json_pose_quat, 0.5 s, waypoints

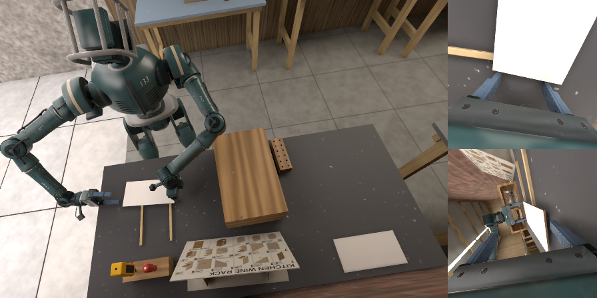R 372 -300 73, 33 93 -17, -5 -16 -99, 110. L 441 -5 17, 0 0 -100, -95 33 0, 85. Base. Camera 899 154 1105, -47 11 -87, 37 93 -8
{"right": {"position": [0.372, -0.300, 0.073], "rotation": [0.635, -0.753, 0.129, -0.111], "gripper": 0.110}, "left": {"position": [0.441, -0.005, 0.017], "rotation": [0.001, 0.581, -0.814, 0.001], "gripper": 0.085}, "base": [0.000, 0.000, 0.000]}

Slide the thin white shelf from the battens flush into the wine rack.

{"right": {"position": [0.373, -0.300, 0.067]}, "left": {"rotation": [0.002, 0.581, -0.814, 0.007]}}
